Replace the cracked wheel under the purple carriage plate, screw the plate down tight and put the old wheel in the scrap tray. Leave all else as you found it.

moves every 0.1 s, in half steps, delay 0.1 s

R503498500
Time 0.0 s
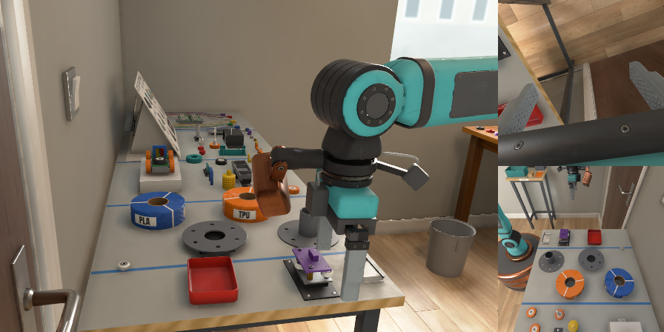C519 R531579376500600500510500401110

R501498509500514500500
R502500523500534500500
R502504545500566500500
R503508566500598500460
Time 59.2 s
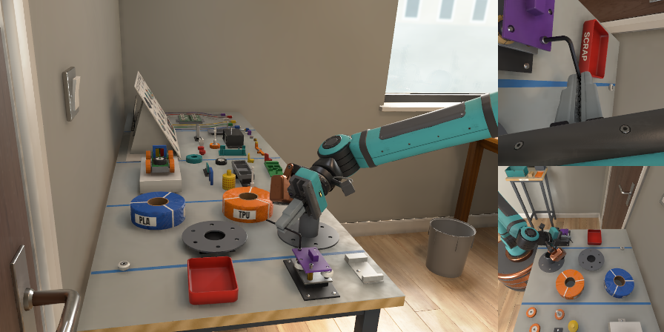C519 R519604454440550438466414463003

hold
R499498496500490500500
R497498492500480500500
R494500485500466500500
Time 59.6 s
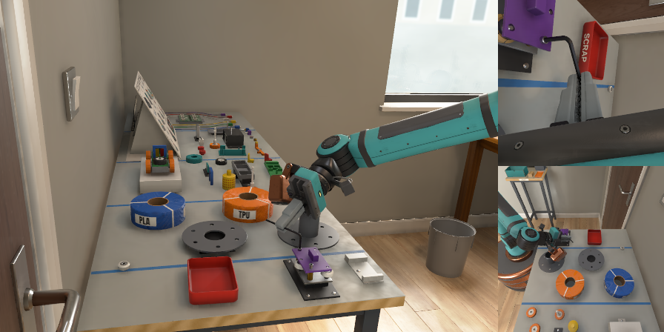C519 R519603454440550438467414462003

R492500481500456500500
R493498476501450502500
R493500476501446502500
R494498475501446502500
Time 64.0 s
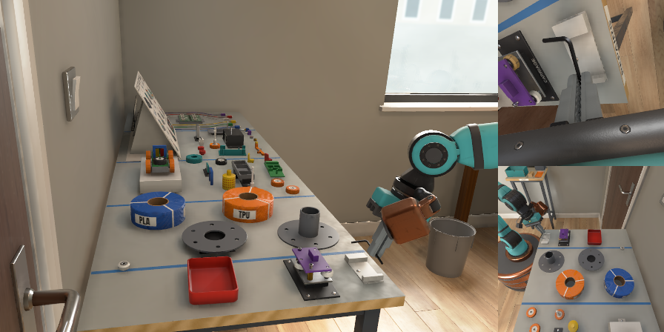C519 R568613444460591493591540510003

R499542506501482519500
R494530502
R496516501
R497506500
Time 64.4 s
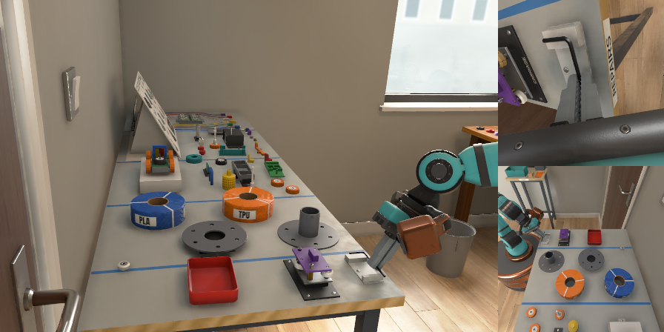C519 R568620445451586489584550519003

hold
hold
R502498499500500500510
hold
hold
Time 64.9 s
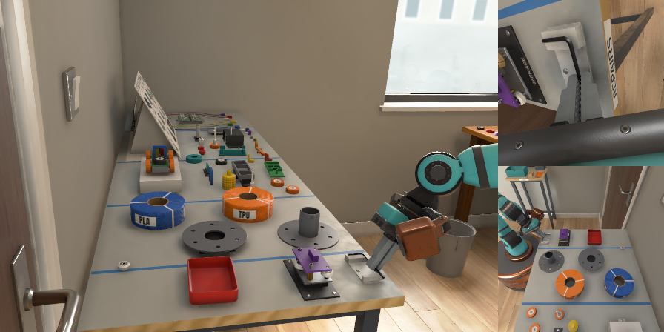C519 R568620445451586488584550519008

R501498502
hold
R506492501
R512480504
R513474505500508500500
R509474506499520498500
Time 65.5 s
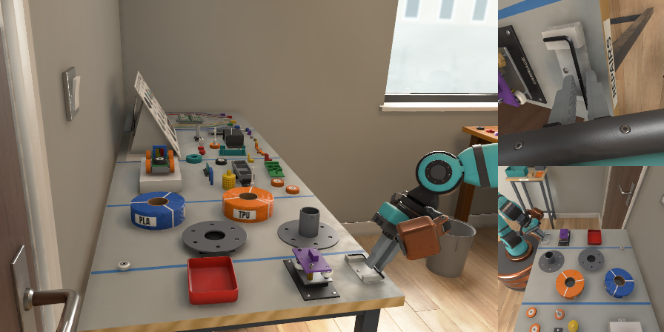C519 R568620445451586488584550519013

R503476505500540497500
R500476507501558494500
R497474510500572493500
R494472509499578491500
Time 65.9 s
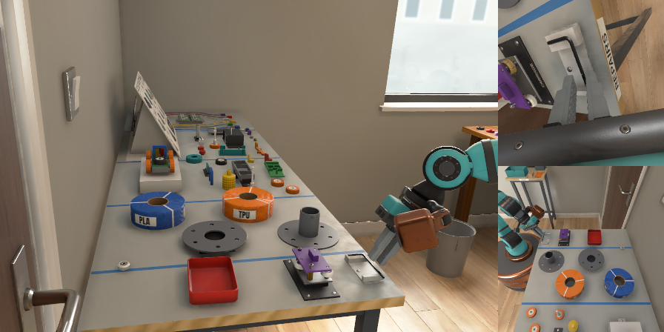C519 R569616446451587497587549504013

R490472510497582492500
R489472508497586492500
R486474508497592492500
R483474507495600493500
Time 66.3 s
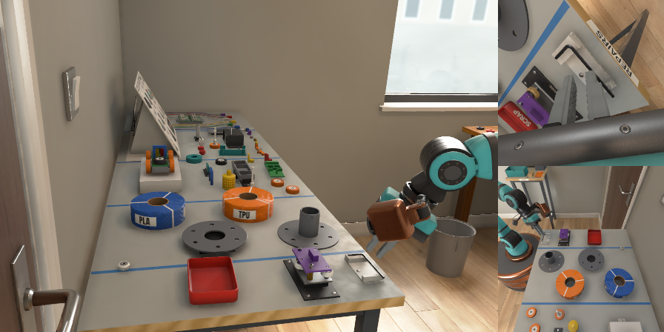C519 R568612447459590516583544465013

R480474507493608493500
R476474505491618494500
R472476503488628494500
R470478499487636495500
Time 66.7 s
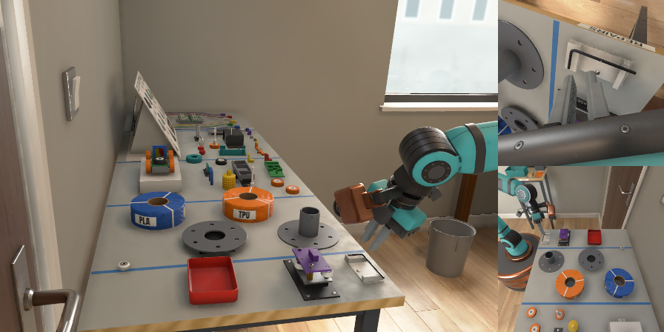C519 R565608449478592531551538423013

R466482497486638498500
R465484496486640500500
R463486492487640502500
R461488491487640506500
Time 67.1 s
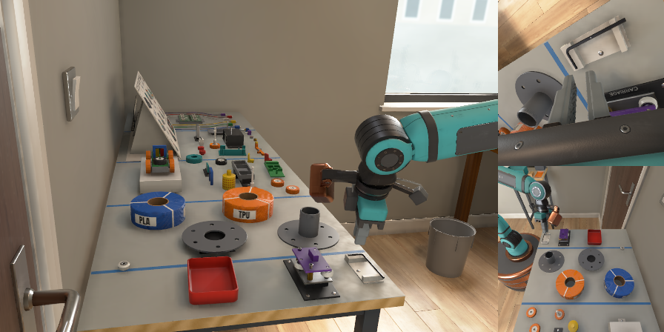C519 R559605448504595530483530406013

R459490490489640508500
R456490490491640511500
R451492490492640513500
R449494490495640513500
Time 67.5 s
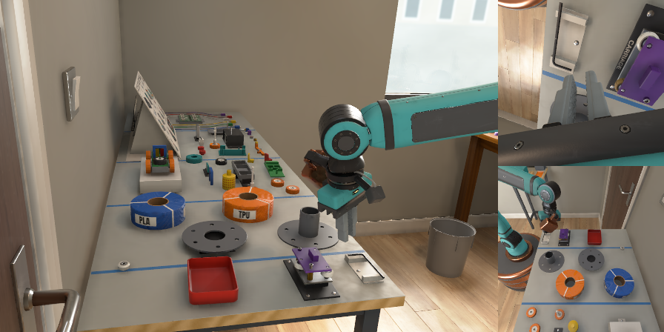C519 R552603447518597513420522445013

R447496491498640514500
R448498493500640514500
R447500494503640515500
R446500497506640515500
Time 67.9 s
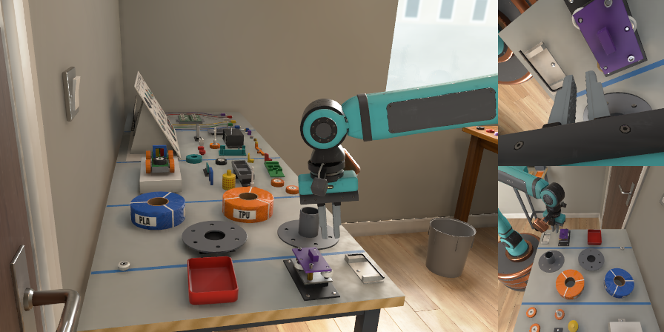C519 R544603446514599498403514518013

R447504498509640513500
R448508500510638510500
R456512500511630509500
R466514500509608506500
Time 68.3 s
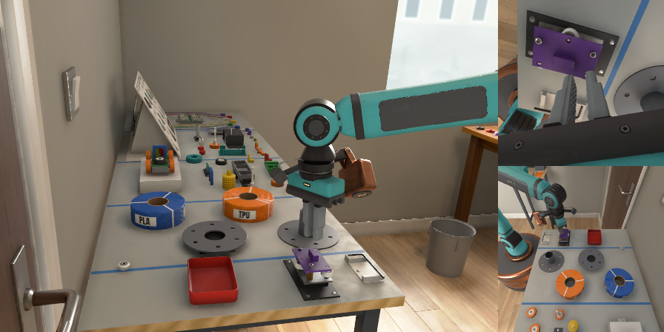C519 R535604445504600496444506583013

R477516499508580504500
R488522501504548502500
R496526501
R500528500
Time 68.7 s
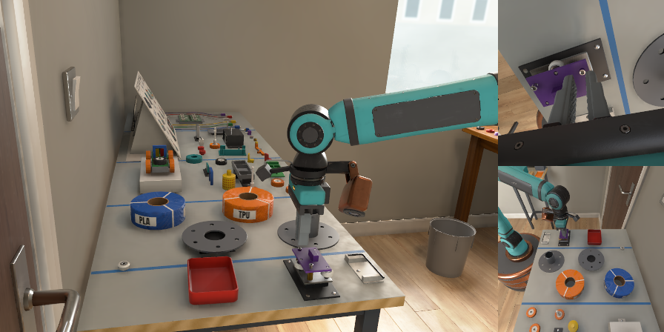C519 R530607446500600500492500600013

R502522499
R502514499
hold
hold
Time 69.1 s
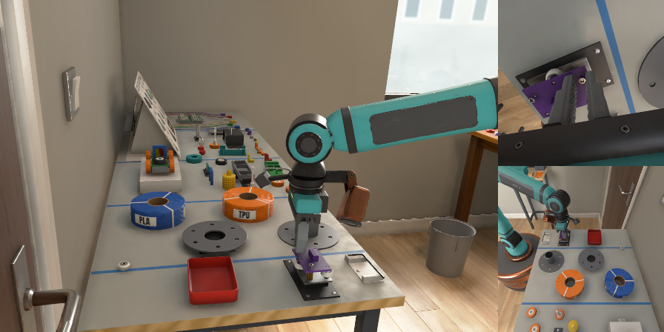C519 R530611446500600500495500600013

hold
R502498499500454500487
R502498499500406500500
R502496496500370500500
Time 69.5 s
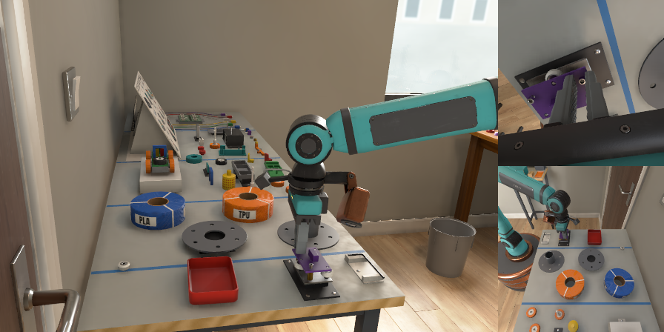C519 R530611446500600500491500600007

R502496496500356500500
R502496496500352500500
R502496496500350500500
R502496496501350502500
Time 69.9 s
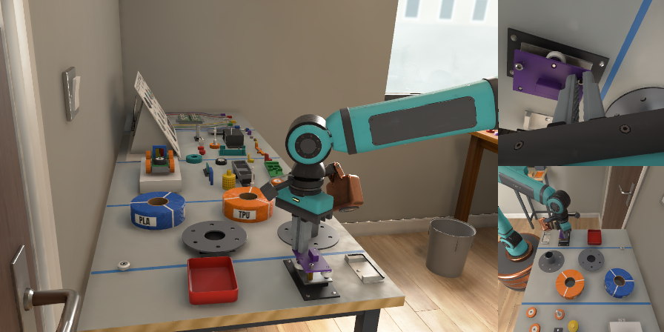C519 R530611446500600500425500566007

R502496496501350502500
R502496496500350500500
R502496496500350500500
R502496496500350500500
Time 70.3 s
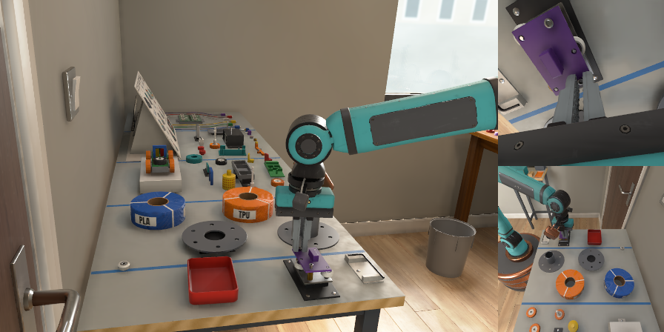C519 R530611446500600501401500489007

R502496496498350501500
R502496496498350501500
R502496496497350500500
R502496496500350500500
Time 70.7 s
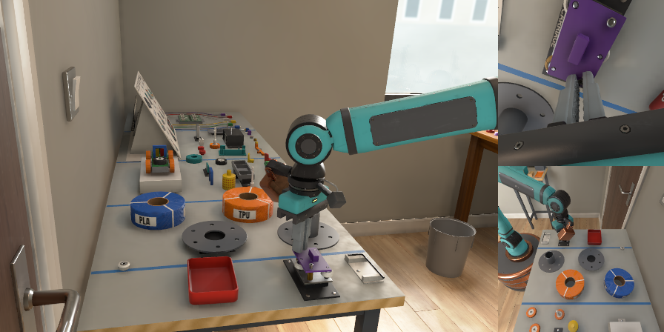C519 R530611446500600501442501419007

R502496496500350500500
R502496496498350501500
R502496496497350500500
R502496496499350498500
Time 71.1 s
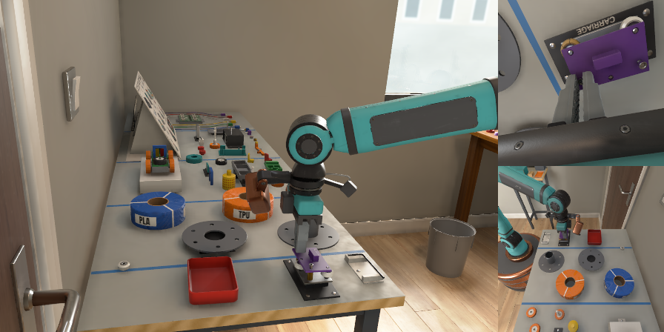C519 R530611446500600501521501402007

R502496496499350498500
R502496496499350498500
R502496496499350498500
R502496496497350500500
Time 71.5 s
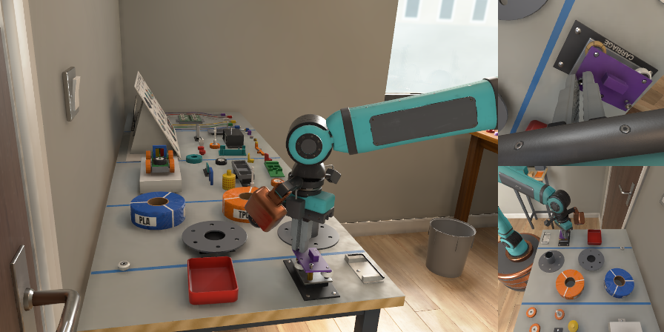C519 R530611446500600501587500450007

R502496496499350498500
R502496496499350498500
R502496496500350500500
R502496496499350498500
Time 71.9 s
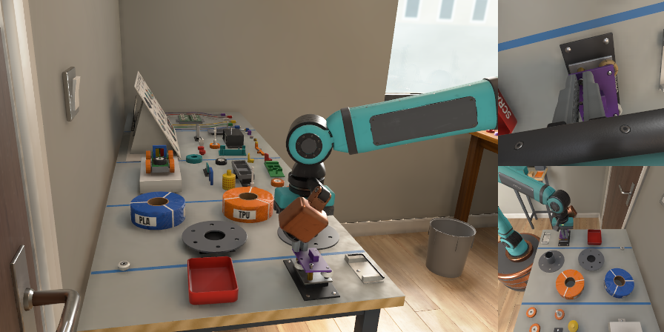C519 R530611446500600501595500531007

R502496496499356498500
R502496496499396498500
R502496496500448500510
R502496496500524500507
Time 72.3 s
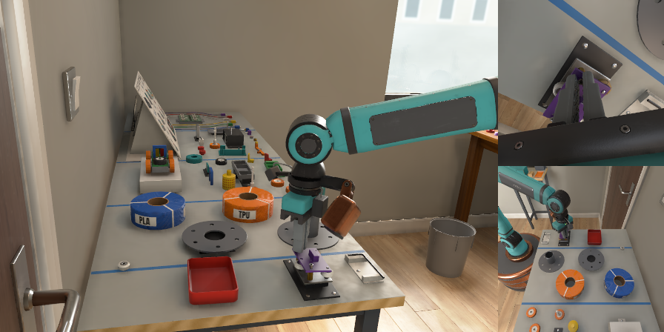C519 R530611446500600500545500589007

R503496498500584500500
R502498499500626500500
R503498500500642500500
R502498499500648500500
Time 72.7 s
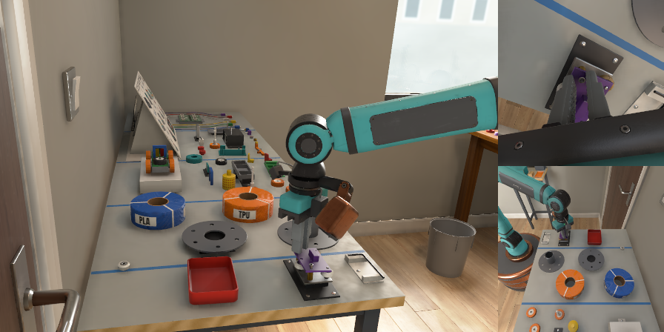C519 R530611446500600500569500572014

R503498500500648500500
R502498499500648503500
R503498500501648502500
R502498499501650502500
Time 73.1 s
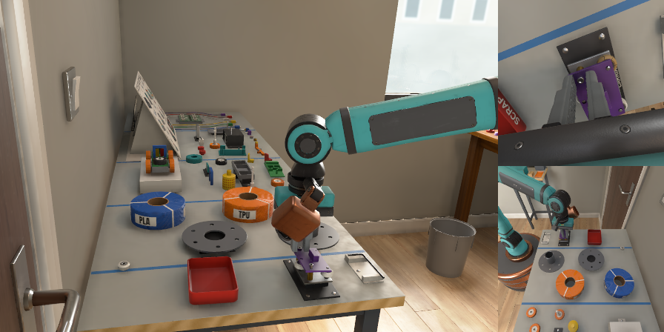C519 R530611446501600500600499508014

R502498499500650500500
R502498499501650502500
R503498500501648502500
R503498500501648502500
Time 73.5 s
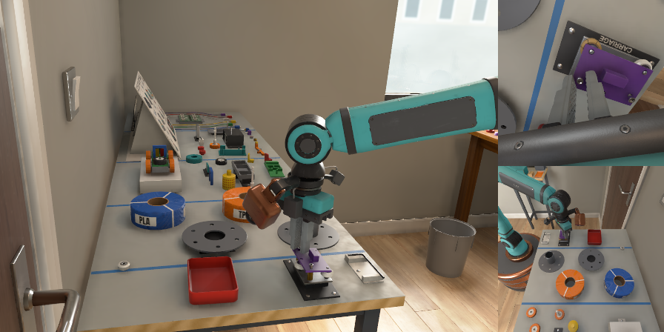C519 R530611446501600500565500424014

R502498499501648502500
R502498499500650500500
R502498499500650500500
R502498499500650500500
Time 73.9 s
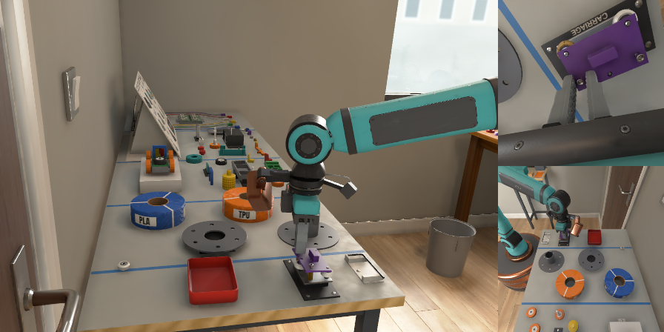C519 R530611446500600500488500401014

R502498499501648502500
R502498499501648502500
R503498500501648502500
R503498500500648500500
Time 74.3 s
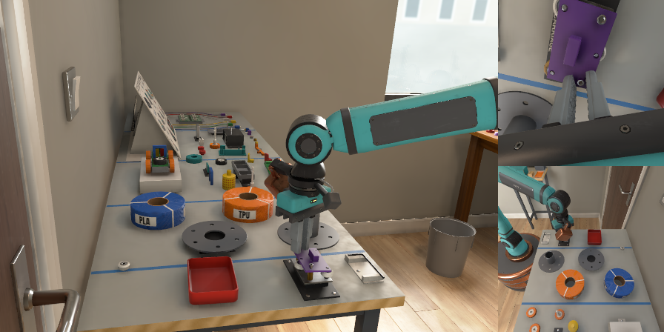C519 R530611446500600500418500443014

R501498502500650500500
R500498500500650500500
R502498499500650500500
R502498499500648500500
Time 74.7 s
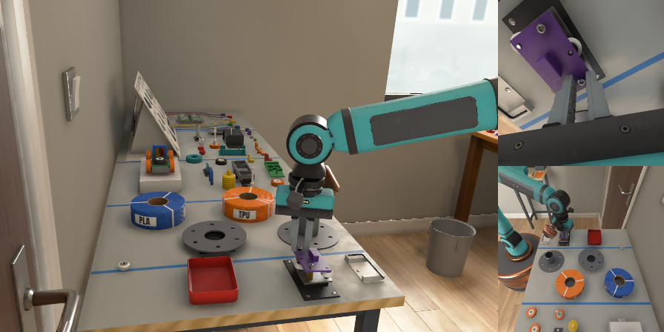C519 R530611446500600500403500523014

R502498499500648500500
R502498499500648500500
R502498499500642500500
R503498500498602501500
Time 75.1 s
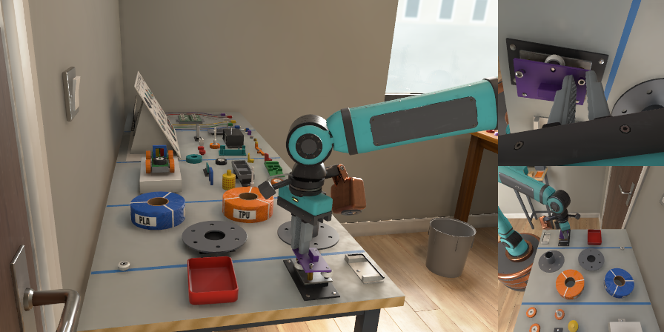C519 R530611446500600501452499588014

R503498500498558501500
hold
hold
hold
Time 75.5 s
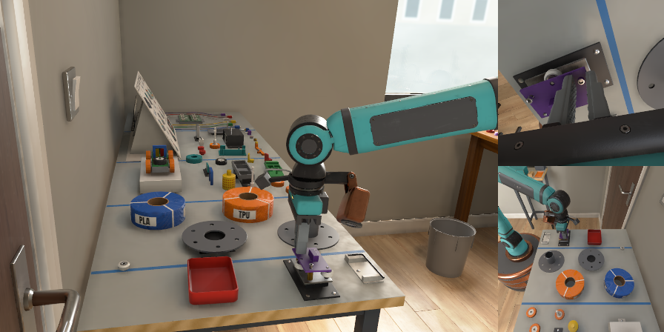C519 R530611446500600500495500600014

hold
R502496499500454500486
R502496499500406500500
R502496499500370500500
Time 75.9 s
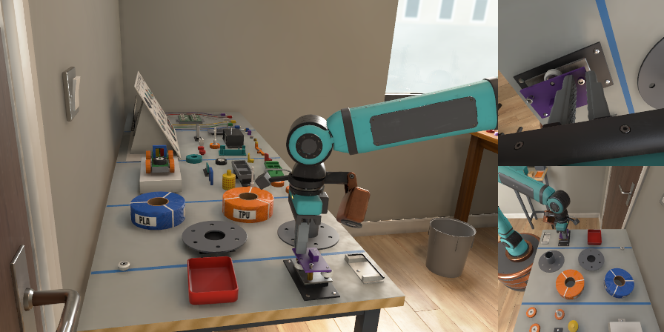C519 R530611446500600500491500600008

R502496499502356499500
R502496499502352499500
R502496499500350500500
R502496499500350500500
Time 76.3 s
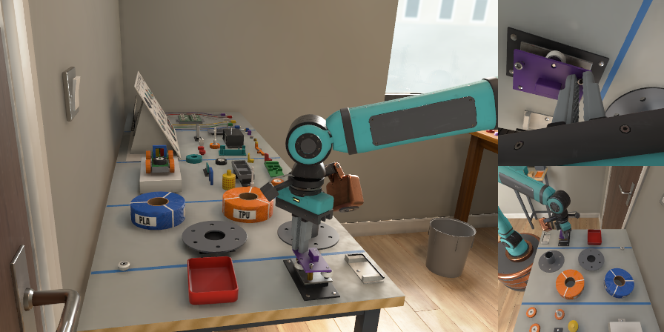C519 R530611446500600500425500566007

R502496499500352500500
R502496499501352502500
R503496498500352500500
R503496498500350500500
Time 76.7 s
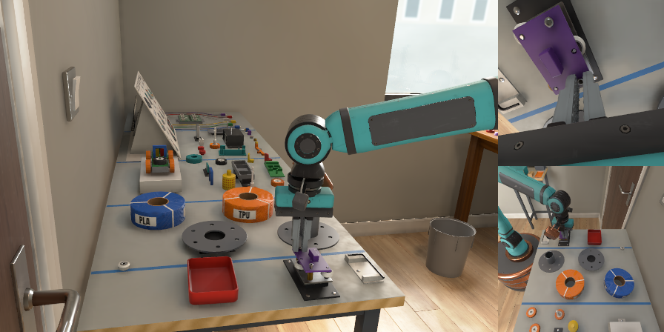C519 R530611446501600500400501499007

R503496498500350500500
R503496498500350500500
R503496498500352500500
R503496498499352498500
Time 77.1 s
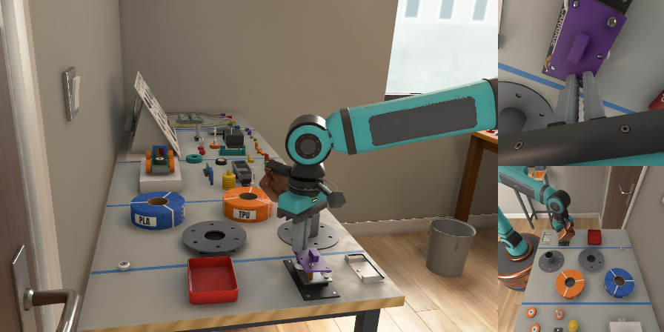C519 R530611446500600501442501418007

R503496498499352498500
R503496498499350498500
R503496498499350498500
R504496499499350498500
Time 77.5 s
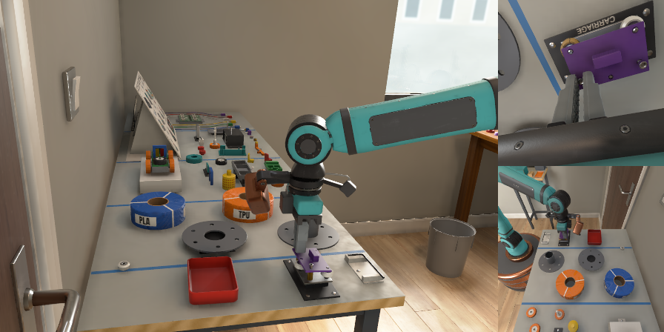C519 R530611446500600501522501402007

R504496499499352498500
R504496499499352498500
R503496500499352498500
R503496500499350498500
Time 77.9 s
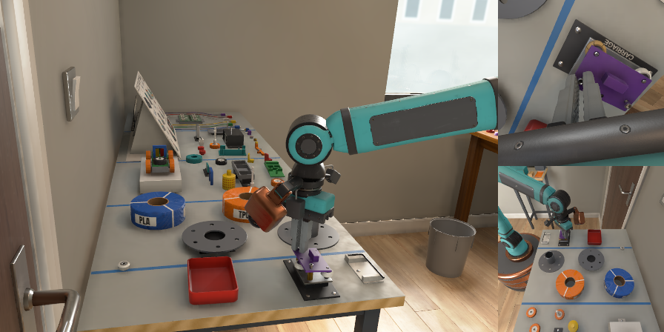C519 R530611446500600501587500451007

R503496500499350498500
R503496500500350500500
R503496500500352500500
R502496499500352500500
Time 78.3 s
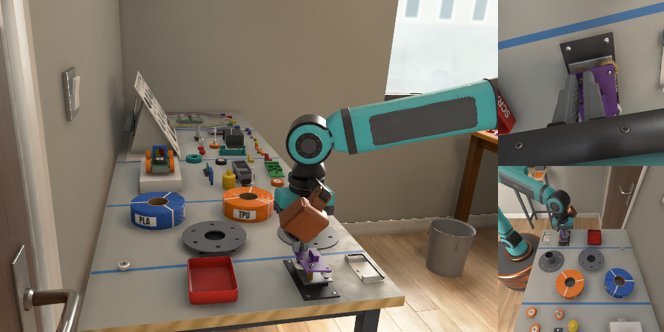C519 R530611446500600500595500532007

R502496499502360499500
R502496499502398499500
R502496499502450499510
R502496499500524500507
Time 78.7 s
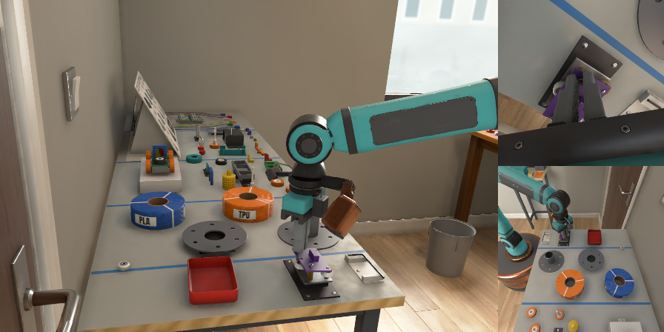C519 R530611446500600500551500586007

R502496499500584500500
R503498500500624500500
R503498500500642500500
R502498499500648500500
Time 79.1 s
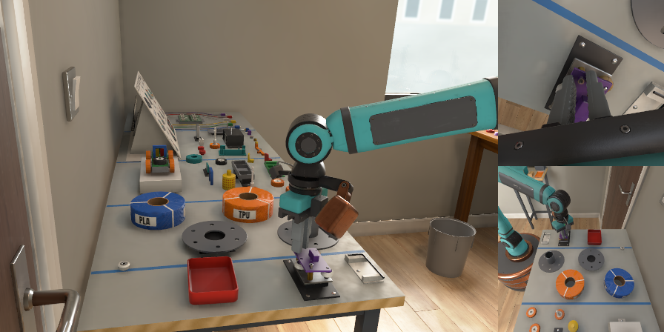C519 R530611446500600500569500573014

R502498499500650500500
R502498499500650500500
R502498499501648502500
R503498500501648502500
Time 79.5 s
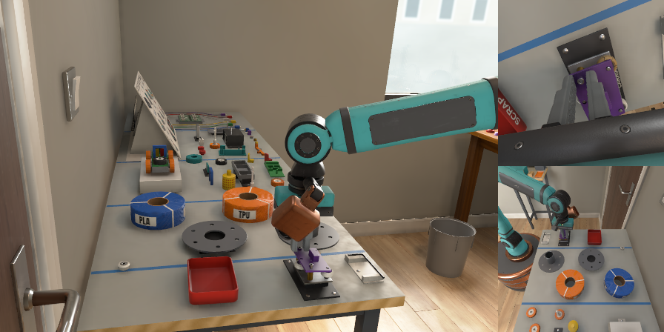C519 R530611446501600500600499498014

R502498499501648502500
R502496499501650502500
R502496499500650500500
R502496499500650500500
